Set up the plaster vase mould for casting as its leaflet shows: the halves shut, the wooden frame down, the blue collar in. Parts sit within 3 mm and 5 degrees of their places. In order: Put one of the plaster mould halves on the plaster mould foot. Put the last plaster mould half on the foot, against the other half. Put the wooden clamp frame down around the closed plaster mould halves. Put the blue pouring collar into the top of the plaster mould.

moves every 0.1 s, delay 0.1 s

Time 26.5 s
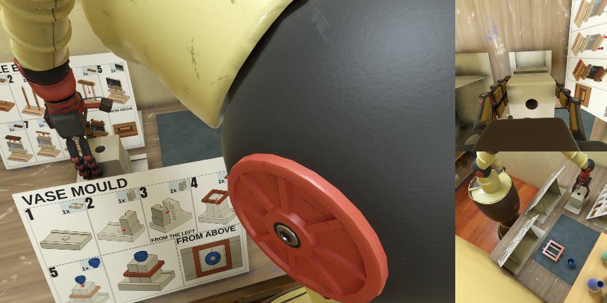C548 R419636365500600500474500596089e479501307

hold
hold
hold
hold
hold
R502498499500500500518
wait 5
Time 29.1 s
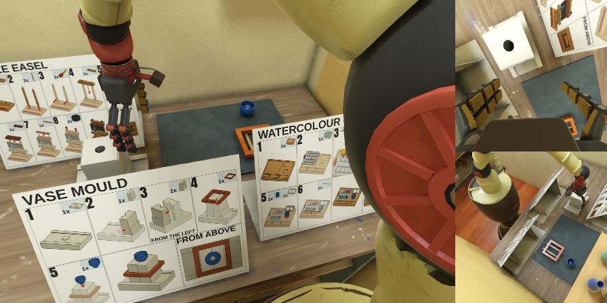C548 R450622377499600500512500599132e498487308

R544508515500518500500
R545509515500518500500
R545509515501518499500
R545508515501518499500
R544507515500518500500
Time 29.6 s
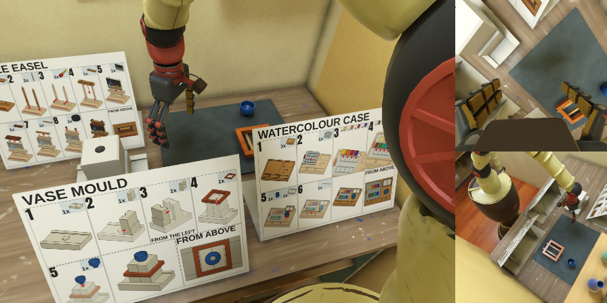C548 R474627386500600500546500589132e509488315

R545508515500519500500
R545509515501519499500
R545509515501518499500
R544509514500518500500
R544510514500518500500
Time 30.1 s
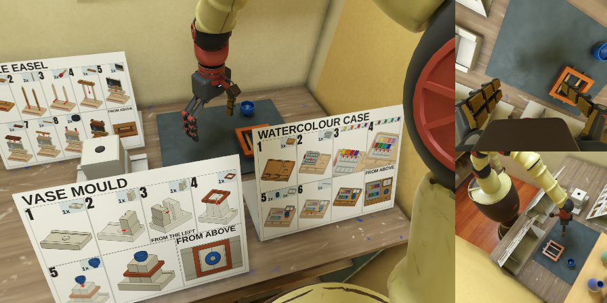C548 R497633395500600500574500567132e520491321

R544511515500518499500
R543512515501518499500
R542515514501518499500
R540518513501517500500
R535521511501513500500
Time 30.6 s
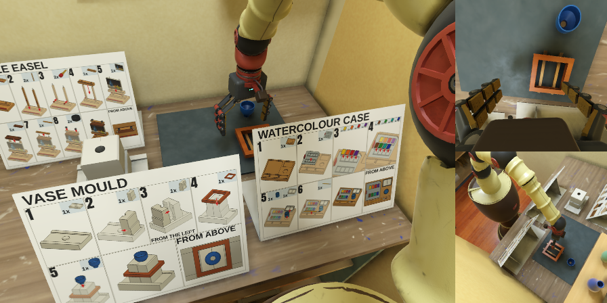C548 R520640404500600500592500538132e531497329

R527522508500508499500
R516519505
R508515502
R502507499
R500501498501500500500
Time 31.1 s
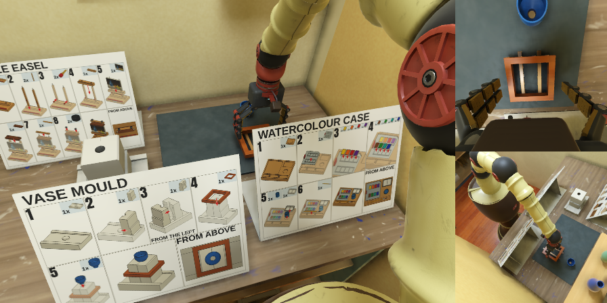C548 R533651409500600499597500525132e538506335

hold
hold
hold
hold
R498498499
R497498498
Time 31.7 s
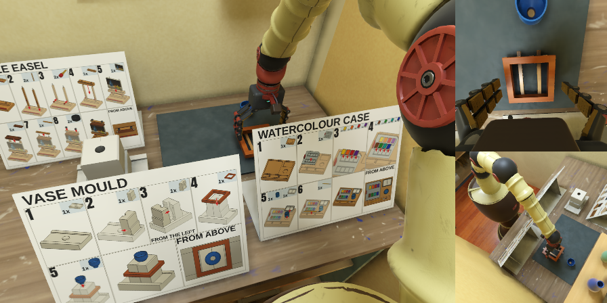C548 R533652409500600500597500525132e538506335

hold
hold
hold
R500507500
R500515500
